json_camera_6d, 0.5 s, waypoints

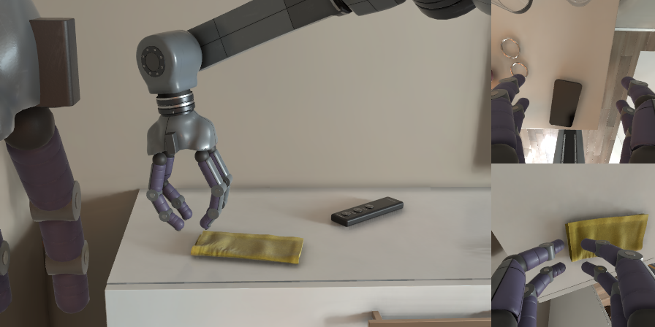R -85 86 1015, 14 95 27, 97 -7 -24, 25, tips 22 -23 175, 22 22 176, -22 23 176, -22 -23 176. L -117 96 259, -1 96 29, -5 -29 96, 151, tips 22 88 176, 22 -88 176, -22 -88 176, -22 88 176. Camera 444, 1 -96 -29
{"right": {"position": [-0.085, 0.086, 1.015], "rotation": [0.208, -0.297, 0.932, 0.968, -0.071, -0.239], "gripper": 0.025, "thumb": [0.022, -0.023, 0.175], "index": [0.022, 0.022, 0.176], "middle": [-0.022, 0.023, 0.176], "ring": [-0.022, -0.023, 0.176]}, "left": {"position": [-0.117, 0.096, 0.259], "rotation": [-0.999, 0.003, -0.051, -0.050, -0.292, 0.955], "gripper": 0.151, "thumb": [0.022, 0.088, 0.176], "index": [0.022, -0.088, 0.176], "middle": [-0.022, -0.088, 0.176], "ring": [-0.022, 0.088, 0.176]}}

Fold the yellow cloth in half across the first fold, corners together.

{"right": {"position": [-0.064, 0.076, 1.020], "rotation": [0.529, -0.262, 0.807, 0.842, 0.041, -0.538], "gripper": 0.026, "thumb": [0.022, -0.023, 0.175], "index": [0.022, 0.022, 0.175], "middle": [-0.022, 0.023, 0.176], "ring": [-0.022, -0.022, 0.176]}, "left": {"position": [-0.117, 0.096, 0.258], "rotation": [-0.999, 0.003, -0.051, -0.050, -0.292, 0.955], "gripper": 0.151, "thumb": [0.022, 0.088, 0.176], "index": [0.022, -0.088, 0.176], "middle": [-0.022, -0.088, 0.176], "ring": [-0.022, 0.088, 0.176]}}
